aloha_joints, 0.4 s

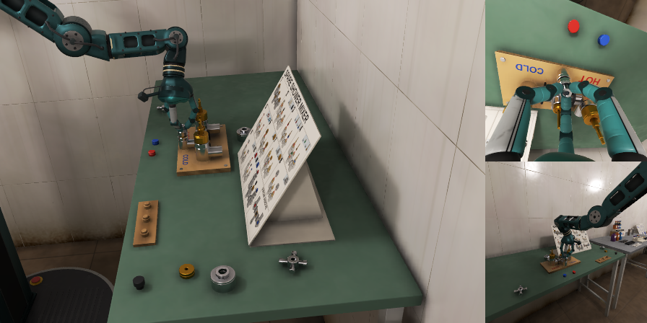R joints -10 39 49 -30 -101 -69, 567 47 940, 4 13 -99, 23 96 13, 14, tips 0 -15 151, 13 8 153, -14 8 153. Torso joints 827. Base. Camera 697 -1232 1544, 3 86 -50, 100 -6 -5
[-0.172, 0.683, 0.863, -0.528, -1.762, -1.203, 0.09, 0.000, -0.015, 0.151, 0.013, 0.008, 0.153, -0.014, 0.008, 0.153, 0.827, 0.000, 0.000, 0.000]

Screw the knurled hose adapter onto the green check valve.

[-0.113, 0.851, 0.517, -0.143, -1.917, -0.268, 0.11, 0.000, 0.008, 0.137, -0.018, -0.011, 0.128, 0.019, -0.009, 0.127, 0.827, 0.000, 0.000, 0.000]
